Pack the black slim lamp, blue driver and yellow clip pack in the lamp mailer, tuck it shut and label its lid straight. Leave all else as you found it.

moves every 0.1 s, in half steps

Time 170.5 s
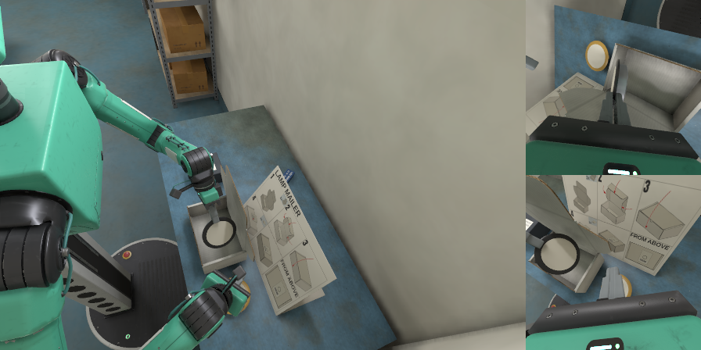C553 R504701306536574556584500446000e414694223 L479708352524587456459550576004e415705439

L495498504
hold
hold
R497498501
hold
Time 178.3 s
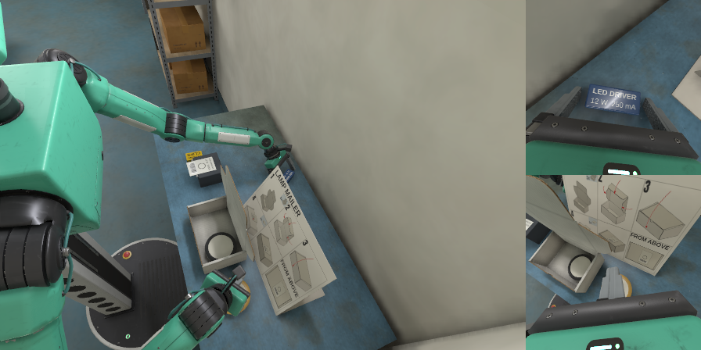C553 R504701306536574556584500446000e414694223 L550757434554576465446500416110e430694444

hold
hold
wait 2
L497496501
L495484501
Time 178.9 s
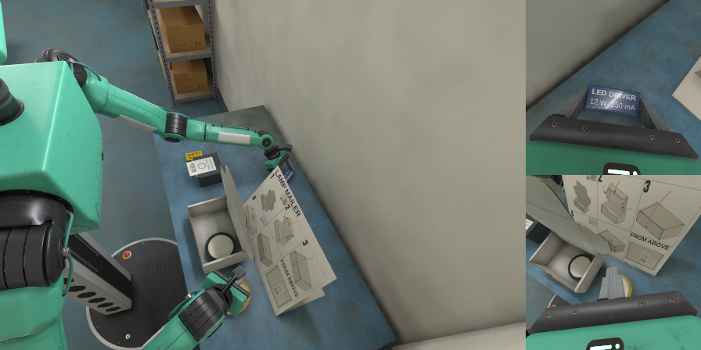C553 R504701306536574556584500446000e414694223 L550757434554577465446500416089e430694444

L495468501
L494446503
L491434504e488494528
L491442504
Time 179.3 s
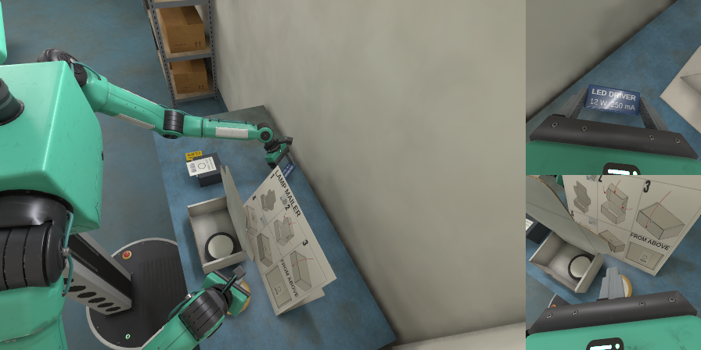C553 R504701306536574556584500446000e414694223 L549745435554577466447500415089e427694448

L494460503
L497480501
L498492499
hold
